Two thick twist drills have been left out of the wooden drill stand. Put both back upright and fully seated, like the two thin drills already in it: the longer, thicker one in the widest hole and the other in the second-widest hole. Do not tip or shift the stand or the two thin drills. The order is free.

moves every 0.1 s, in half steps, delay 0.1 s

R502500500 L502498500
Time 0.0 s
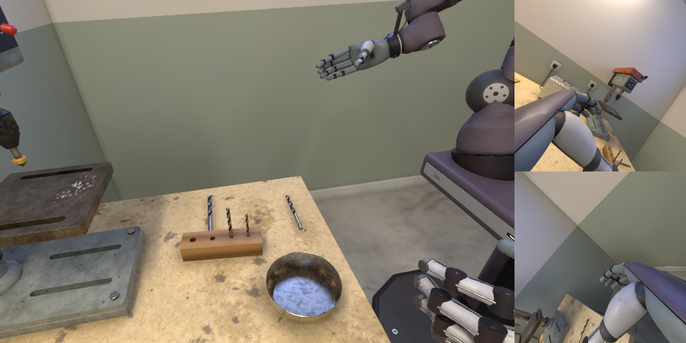C533 R553547456422524443447523582114t515476637i521609641m504609641r487610636l472611618e681482441 L549555299453520586587525542114t515524637i521391641m504391641r487390636l472389618e651490293

Rm500498500
Ri498500500m500476498r500488501l500497502
Ri496500500m501443479r501451491l498472508
Ri495500500m502434452r502429464l501433494
Ri496500500m502456447r504441438l505425459
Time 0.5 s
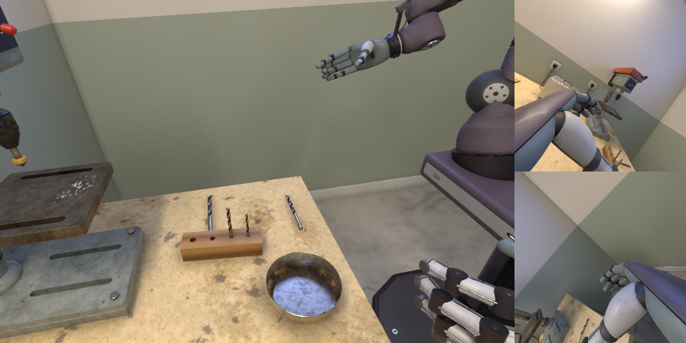C533 R553547456422524443447523582104t515476637i519609641m504580636r488590636l471602622e681482441 L549555299453520586587525542114t515524637i521391641m504391641r487390636l472389618e651490293

Rm502483464r502472451l506455439
Rr502494477
Rm500499495r501499492l501504482
Rt500501500i500499500r500501494l501501495
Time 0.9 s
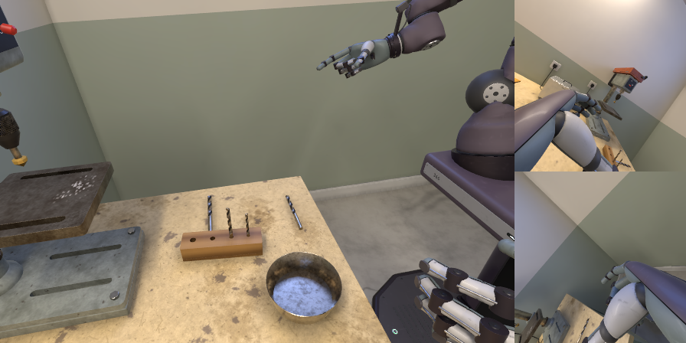C533 R553547456422524443447523582082t515475637i515609641m507535582r491531576l476530568e681482441 L549555299453520586587525542114t515524637i521391641m504391641r487390636l472389618e651490293

R495498497504496499500t500511502i500488500
R486498491509490498500t500514502i500488500
R474502478517482496500t500515502i500488500
R462508467524474495500i500488500
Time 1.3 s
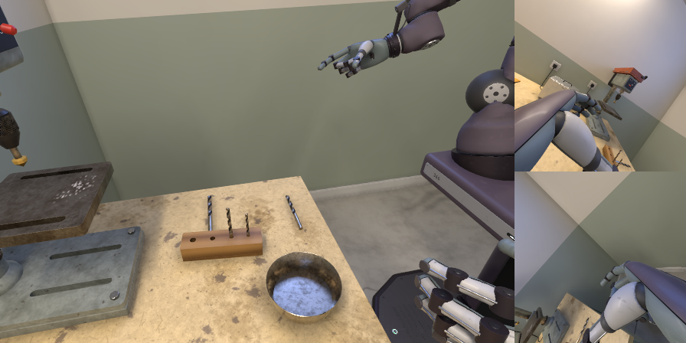C533 R552547455423526442446521581069t515483639i515599641m506535580r491532570l477531563e680481442 L549555299453520586588525542114t515524637i521391641m504391641r487390636l472389618e651490293

R456518457528470494500i500488499
R451526452532466493500i500488494
R450534450532466493500t500504498i500488486
R450540448532466493500t500508496i500488484
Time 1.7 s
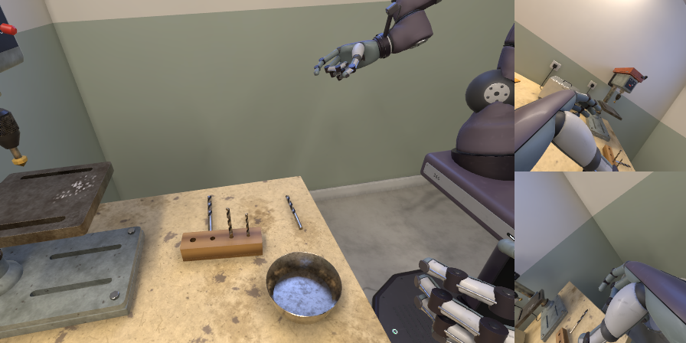C533 R546551448434538435434512574051t515493640i515584639m506535580r491532570l477531563e672479448 L549555299453520586587525542114t515524637i521391641m504391641r487390636l472389618e651490293

R450548448532466493500t500511490i500489489
R449554445532466493500t499511486i500489496
R449560445532466493500t499510486i500494499
R450564448532466493500t500512491i501495500
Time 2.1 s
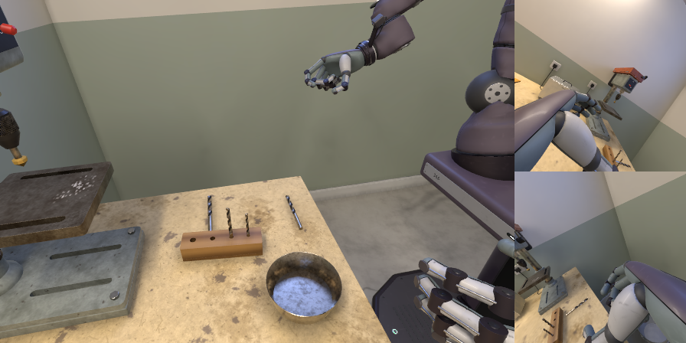C533 R537560438452555432419501558028t515507628i515567623m506535580r491532570l477531563e655478458 L549555299453520586587525542114t515524637i521391641m504391641r487390636l472389618e651490293

R450568448532466493500t500509496i500498500
R450570448532466493500t500502499i500496499m500500499
R452572448532466493500t500507498i501490496m500500496r500501497l500501497
R456572449532466493500t501503500i500501500m501500500r500500499l501500500
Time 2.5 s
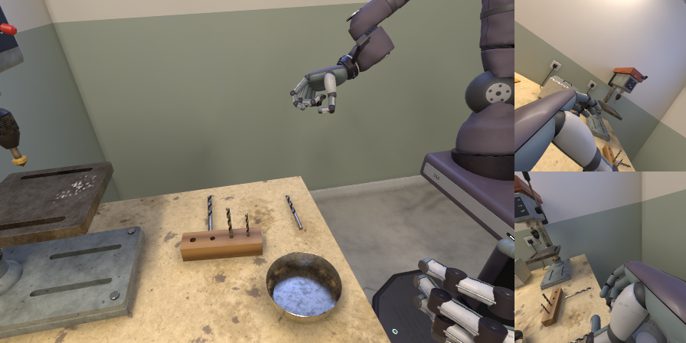C533 R530571430466568435410495543017t515517622i516563623m506535580r491532570l477531563e642480464 L548555299453520586587525542114t515524637i521391641m504391641r487390636l472389618e651490293

R462568452532468493500m500500501r500500501
R466558460528472494500i499505502l500500501
R469548464524476495500r500500501
R469544466524476495500
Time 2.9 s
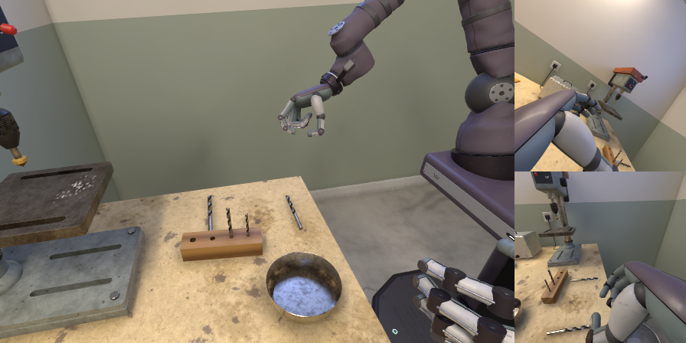C533 R524584422481580443403494523014t516520622i516564623m506535579r491532570l478531563e625484467 L548555299453520586588525542114t515524637i521391641m504391641r487390636l472389618e651490293

R469550464528474496500
R468554462531472497500
R468556462532470495500
R471552465532468495500
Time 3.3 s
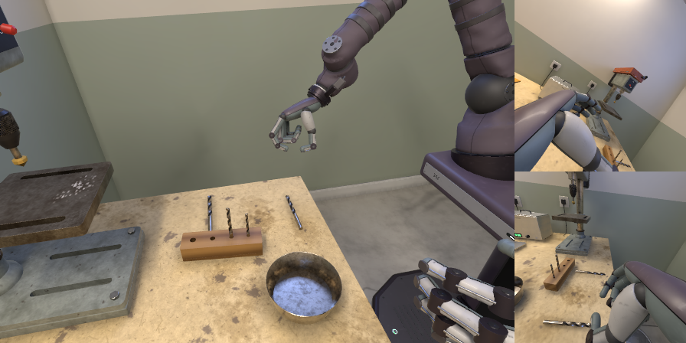C533 R519593417491588453400494507014t516520622i515564623m506535579r491532570l478532562e614486458 L549555299453520586587525542114t515524637i521391641m504391641r487390636l472389618e651490293

R476544470530470494500
R481536475526474496500
R487526483519480496500
R492516490515486497500 L502498502
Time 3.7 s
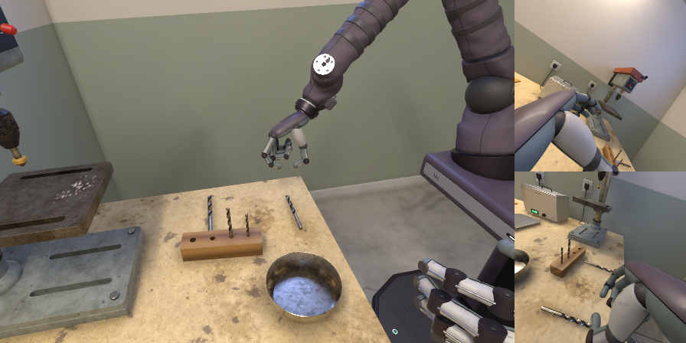C533 R515602412501595468401498489014t516520622i515564623m506535579r491532570l478532562e604488445 L548555299453520586587525542114t515524637i521391641m504391641r487390636l472389618e651490293

R497508495
hold
hold
hold
